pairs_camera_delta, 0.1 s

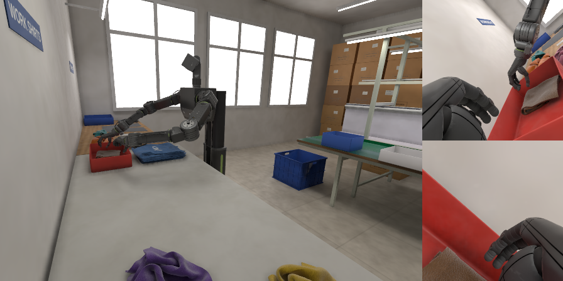R -786 42 1501, -28 95 9, -84 -20 -51, 26, tips 12 20 104, 18 59 105, 3 59 105, -10 59 102, -23 61 92. L -533 44 1223, -47 69 56, 61 71 -36, 40, tips 13 -13 104, 18 -66 105, 3 -66 105, -11 -66 102, -23 -68 92. Base. Camera 514, 3 -97 -24

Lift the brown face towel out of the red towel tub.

R: position x=+33 y=+4 z=+0 rotation rx=+2.3 ry=+4.1 rz=-3.8 grip=+9 thumb thumb_x=+0 thumb_y=-7 thumb_z=+0 index index_x=+0 index_y=+7 index_z=+0 middle middle_x=+0 middle_y=+7 middle_z=+0 ring ring_x=+0 ring_y=+7 ring_z=+0 little little_x=+0 little_y=+7 little_z=+0 | L: position x=+0 y=+0 z=+0 grip=+1 thumb thumb_x=+0 thumb_y=+0 thumb_z=+0 index index_x=+0 index_y=+0 index_z=+0 middle middle_x=+0 middle_y=+0 middle_z=+0 ring ring_x=+0 ring_y=+0 ring_z=+0 little little_x=+0 little_y=+0 little_z=+0 | base forward=+0 left=+0 turn_left=+0.0
